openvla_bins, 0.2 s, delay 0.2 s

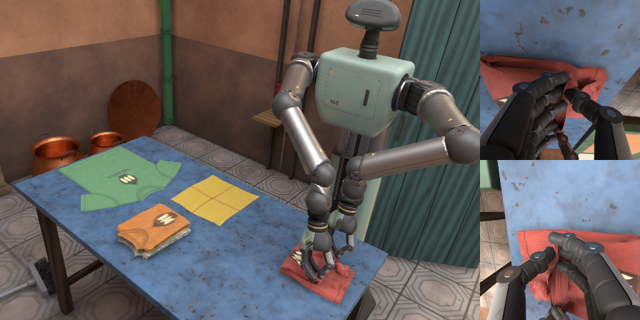R 232 346 1179, 1 97 24, -84 -13 53, 3, tips 0 -15 143, 23 -6 144, 0 6 147, -23 -2 144. L 310 302 1270, -20 94 29, 82 32 -47, 1, tips 0 15 144, 23 2 145, 0 -3 147, -23 5 145. Base. Camera 1716, 6 -87 -48

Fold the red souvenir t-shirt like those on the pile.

129 129 128 128 128 128 0 128 128 128 128 128 128 128 128 128 128 128 128 129 128 128 128 128 128 0 128 128 128 128 128 128 128 128 128 128 128 128 128 128 128
